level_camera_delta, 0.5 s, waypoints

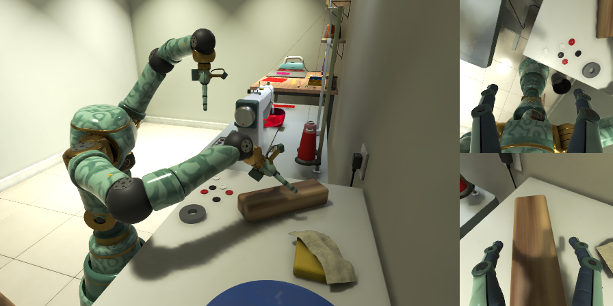R 142 346 615, 71 66 24, 32 0 -95, 77, tips 0 -45 97, 0 43 98. L -73 191 812, 0 100 0, 7 0 -100, 83, tips 0 50 96, 0 -49 97. Camera 1365, 0 40 92, 100 0 0

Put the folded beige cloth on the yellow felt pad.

R513502445500556499466t500515499i500478499 L500500500500500500500
